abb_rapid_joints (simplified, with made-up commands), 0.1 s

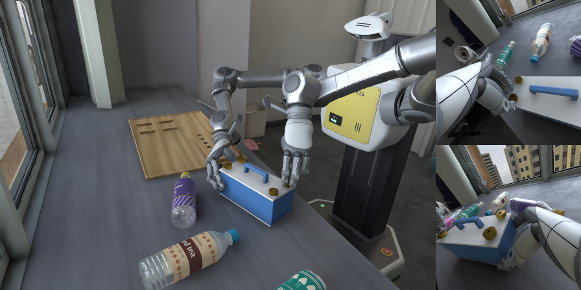R joints 80 49 -92 103 25 -12 132, 673 62 40, -17 80 -58, 98 20 0, 85, tips 10 1 134, 26 105 137, 8 98 136, -11 46 60. L joints 124 59 -116 124 85 -82 135, 610 221 122, 0 -1 -100, -60 -80 1, 25, tips 15 -30 134, 26 -71 135, 7 -72 135, -11 -44 71. Torso joints 482. Base. Camera 1076 702 521, -43 -79 -43, -88 48 0
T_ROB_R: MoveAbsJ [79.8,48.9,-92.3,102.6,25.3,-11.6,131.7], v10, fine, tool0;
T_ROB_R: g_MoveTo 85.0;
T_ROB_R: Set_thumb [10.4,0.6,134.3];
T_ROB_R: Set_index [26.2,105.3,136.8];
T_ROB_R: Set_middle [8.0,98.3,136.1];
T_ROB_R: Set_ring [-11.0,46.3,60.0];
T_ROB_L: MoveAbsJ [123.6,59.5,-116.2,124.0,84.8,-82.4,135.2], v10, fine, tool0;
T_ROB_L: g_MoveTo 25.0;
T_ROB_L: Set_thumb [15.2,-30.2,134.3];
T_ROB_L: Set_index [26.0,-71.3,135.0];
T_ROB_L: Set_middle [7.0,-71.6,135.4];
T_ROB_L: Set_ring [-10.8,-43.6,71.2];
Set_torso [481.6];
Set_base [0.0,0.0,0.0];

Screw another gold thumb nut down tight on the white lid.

T_ROB_R: MoveAbsJ [80.0,49.0,-92.4,102.8,25.4,-11.6,131.7], v10, fine, tool0;
T_ROB_R: g_MoveTo 69.8;
T_ROB_R: Set_thumb [2.4,32.5,133.3];
T_ROB_R: Set_index [25.3,99.6,138.1];
T_ROB_R: Set_middle [7.5,78.4,133.6];
T_ROB_R: Set_ring [-11.0,46.4,60.1];
T_ROB_L: MoveAbsJ [124.1,51.5,-115.8,113.6,101.5,-91.4,152.0], v500, fine, tool0;
T_ROB_L: g_MoveTo 25.6;
T_ROB_L: Set_thumb [14.7,-30.2,134.3];
T_ROB_L: Set_ring [-10.8,-43.6,71.3];
Set_torso [480.2];
